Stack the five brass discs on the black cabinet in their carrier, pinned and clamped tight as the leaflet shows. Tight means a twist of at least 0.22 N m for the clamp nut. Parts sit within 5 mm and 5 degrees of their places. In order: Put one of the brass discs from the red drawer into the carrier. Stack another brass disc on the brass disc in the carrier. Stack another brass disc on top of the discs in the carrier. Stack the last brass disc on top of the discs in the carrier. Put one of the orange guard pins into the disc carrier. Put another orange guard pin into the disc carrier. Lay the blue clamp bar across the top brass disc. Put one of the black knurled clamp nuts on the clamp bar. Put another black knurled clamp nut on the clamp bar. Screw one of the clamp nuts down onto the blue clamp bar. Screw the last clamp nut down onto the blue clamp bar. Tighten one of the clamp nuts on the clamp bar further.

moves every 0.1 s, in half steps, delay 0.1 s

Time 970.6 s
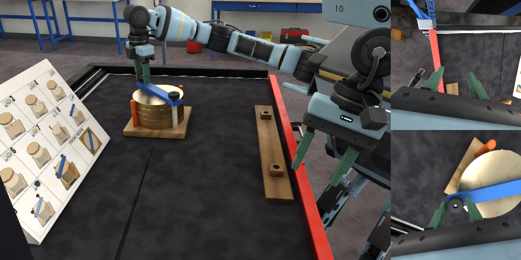C531 R452599504499600498577499436044e520569533 L550586356472596492411477539057e632553325

R500500500500388500500
R500500500500390500500
R500502500500420500500
R500500500500464500500
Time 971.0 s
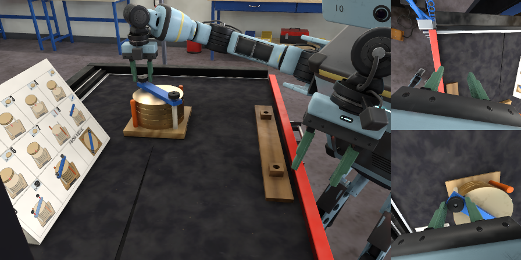C531 R452599504500600498600500505044e520570533 L550586356472596492411477539057e632553325

hold
hold
R500500500500540500478e505494504
R500500500500578500500
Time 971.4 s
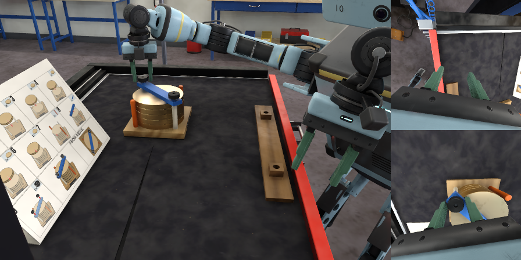C531 R452599504500600498600500498043e520570533 L550586356472596492411477539057e632553325

R500500500500592500500
R500502500500594500500
R500502500500592500500
R500502500500588500500e501498502
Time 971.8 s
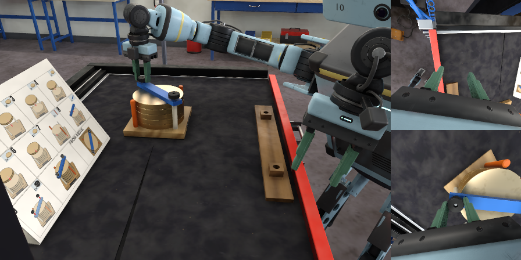C531 R452599504499600498576499435035e520570533 L550586356472596492411477539057e632553325

R500502500500562500500
R502502499500536500500
R502502499500522500500
R502502499500518500500
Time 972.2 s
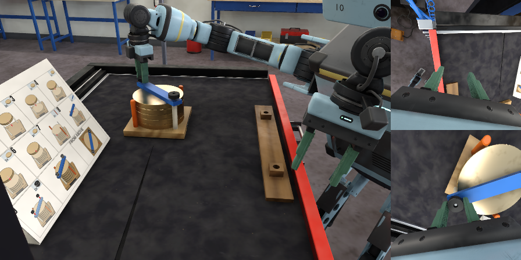C531 R452599504499600498550499414035e520570533 L550586356472596492411477539057e632553325

R502502499501518497500
R502502499501520497500
R502502499500520500500
R502502499500518500500
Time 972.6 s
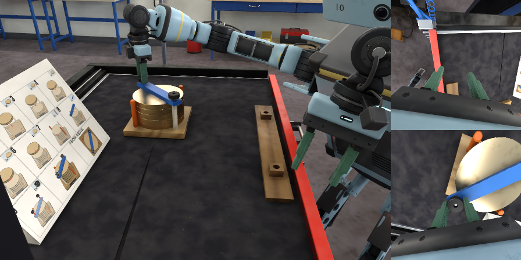C531 R452599504499600498538499408035e520570533 L550586356472596492411477539057e632553325

R502502499500518500500
R499502498500518500500
R499500498500518500500
R500500500500522500500
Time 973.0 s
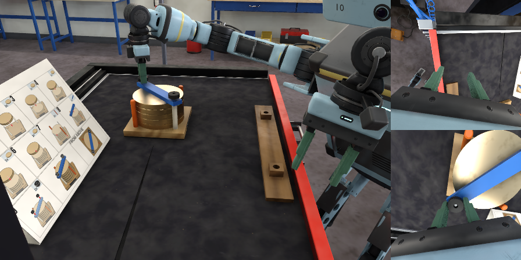C531 R452599504499600498528499404035e520570533 L550586356472596492411477539057e632553325

R502500499499534498500
R502500499499546498500
R499500498500552500500e503494501
R499500498500552500500
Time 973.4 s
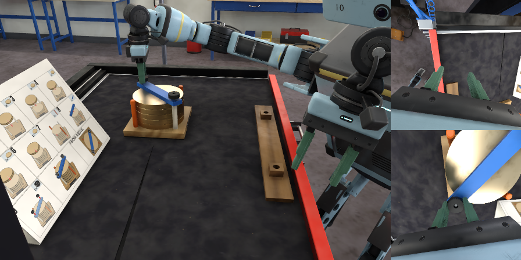C531 R452599504500600498495498400033e520570533 L550586356472596492411477539057e632553325

R499500498500554500500
R500500500500552500500
R500500500500540500500
R500500500500528500500
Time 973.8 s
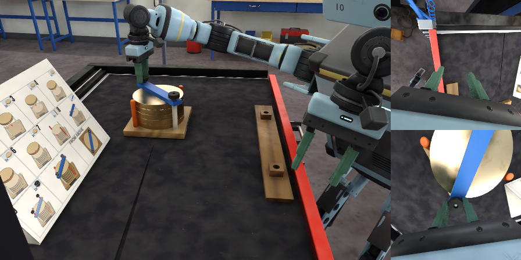C531 R452599504500600498462498408033e520570533 L550586356472596492411477539057e632553325

R499500498500522500500
R499500498500520500500
R499500498500520500500
R500500500500520500500
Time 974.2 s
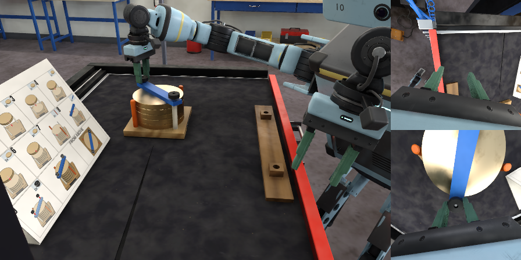C531 R452599504500600498449498414033e520570533 L550586356472596492411477539057e632553325

R500500500500520500500
R500500500500520500500
R499500498500520500500
R499500498500520500500
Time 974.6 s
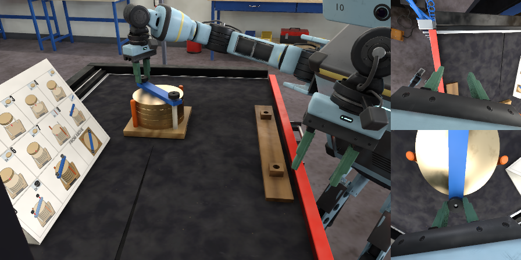C531 R452599504500600498439498421033e520570533 L550586356472596492411477539057e632553325

R499500498500522500500
R500500500500522500500
R500500500500496500500
hold
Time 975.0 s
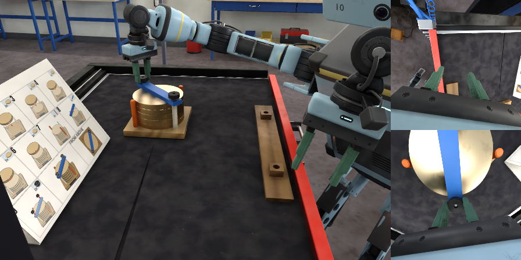C531 R452599504500600498432498426033e520570533 L550586356472596492411477539057e632553325

hold
hold
hold
R500500500500498500511
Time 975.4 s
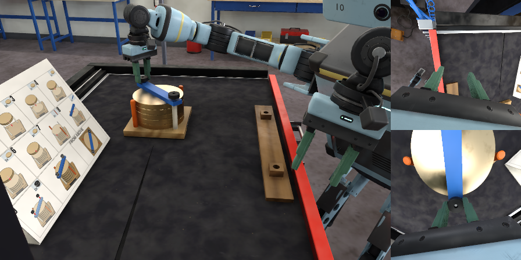C531 R452599504500600498434498425033e520570533 L550586356472596492411477539057e632553325

hold
hold
hold
R500500500500500500478
hold
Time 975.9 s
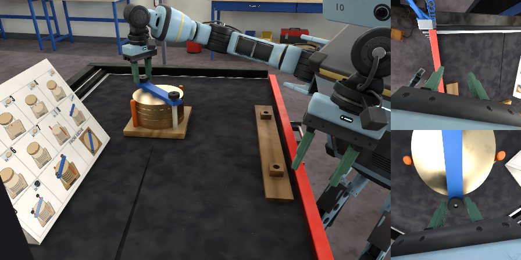C531 R452599504499600498435498424044e520570533 L550586356472596492411477539057e632553325

R499498498
R499498498501512502500
R499498498501526502500
R499498498500536500500
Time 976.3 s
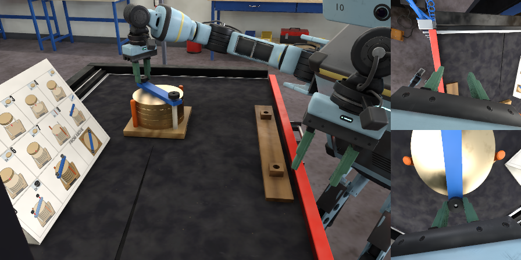C531 R452599504499600498431498428033e520570533 L550586356472596492411477539057e632553325

R499498498500540500500
R499498498500540500500
R499498498500540500500
R499498498500540500500
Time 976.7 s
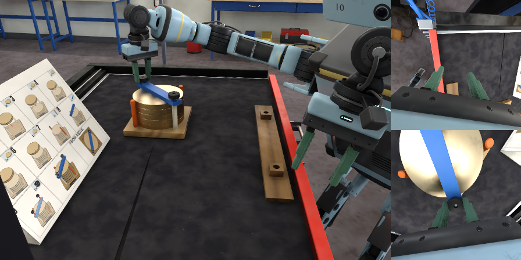C531 R452599504499600498414498449033e519571533 L550586356472596492411477539057e632553325

R499498498500542500500
R499498498500542500500
R499498498500540500500e502494499
R499498498498530501500
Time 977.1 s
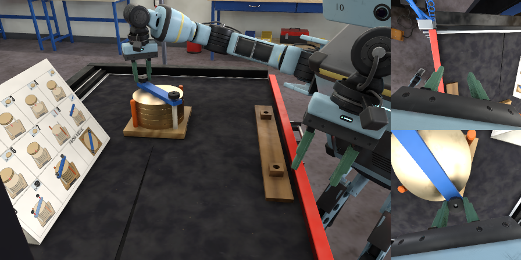C531 R452599504499600499403499474035e519571532 L550586356472596492411477539057e632553325

R499498498498516501500
hold
hold
R500500500500502500510
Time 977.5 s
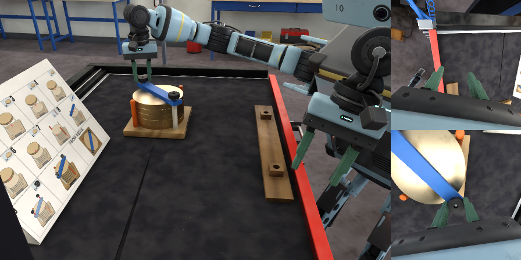C531 R452599504499600498401499483035e520570533 L550586356472596492411477539057e632553325

hold
hold
hold
R500498500500500500512
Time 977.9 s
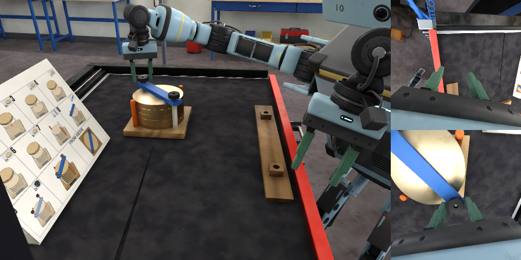C531 R452599504499600498401499484045e520570533 L550586356472596492411477539057e632553325

R500486500500470500500
R501468497500426500500
R509466488499400498500
R520478476501390497500e500488496
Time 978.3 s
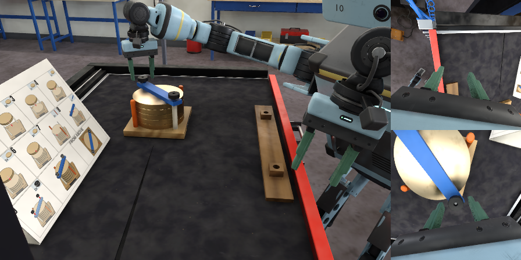C531 R452596504499600498409498459057e519569531 L550586356472596492411477539057e632553325

R527492467501388497500e507494507
R530498465499390498500
R532502464499388498500
R530502465501388497500
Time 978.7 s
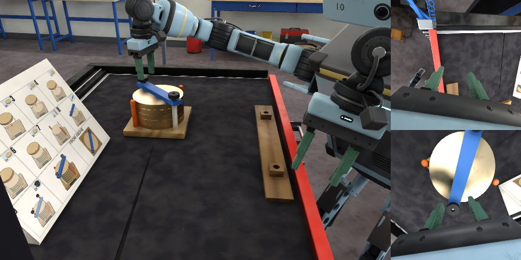C531 R458593496501600499479499402057e520569532 L550586356472596492411477539057e632552325

R529500463499390498500
R531500462499390498500e502496503
R532502464499388498500e506484506
R529500463499388498500e503488501
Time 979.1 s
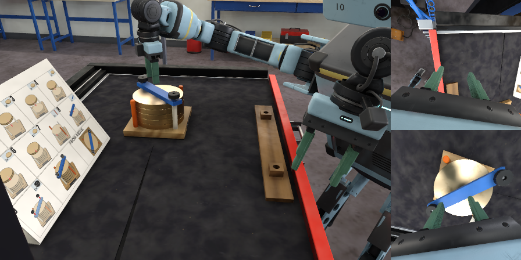C531 R465593488501600500559500419057e520568533 L550586356472596492411477539057e632553325

R529500463499388498500e498498497
R530500461499388498500e497500495
R531502462499390498500e497502495
R531502462499388498500e496504493
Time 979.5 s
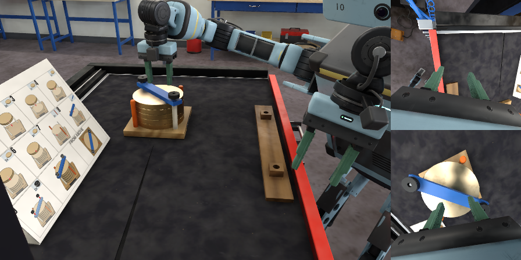C531 R472593480500600501600500491057e520568533 L550586356472596492411477539057e632553325

R529500463499388498500e498492492
R529498463498390497500e501486495
R529500466499396498500e500488493
R525500468499406498500
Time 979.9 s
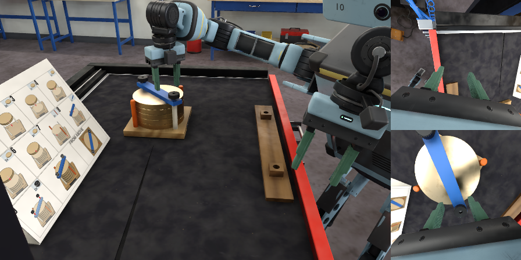C531 R478593472500600500574500568057e520566531 L550586356472596492411477539057e632553325

R520500476499428498500
R512500486499456498500
R506502494500478500500
R501500497500492500500
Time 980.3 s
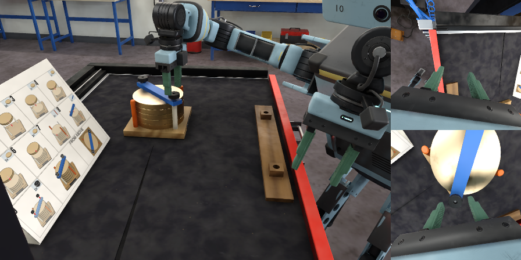C531 R482593468500600500535500594057e519566530 L550586356472596492411477539057e632553325

hold
hold
hold
R502508499497500499497
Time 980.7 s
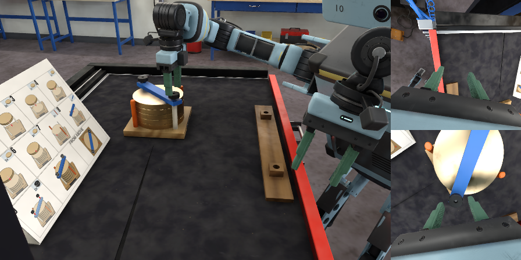C531 R482593468500600500534500594057e519566530 L550586356472596492411477539057e632553325

R502516499494498501491
R500522500496498500500
R501524502497500499496
R500518500500500500500
